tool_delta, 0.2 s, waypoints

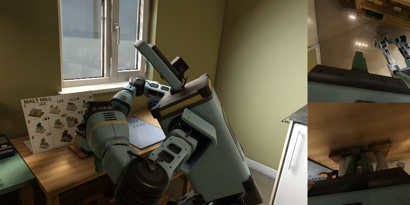R -245 570 1082, -34 87 36, -72 0 -70, 13. L -158 442 668, -1 100 0, 71 1 71, 0. Base. Camera 627, 2 28 96, 100 -7 0

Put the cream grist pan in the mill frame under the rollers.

R491500508499499500495 L500500500
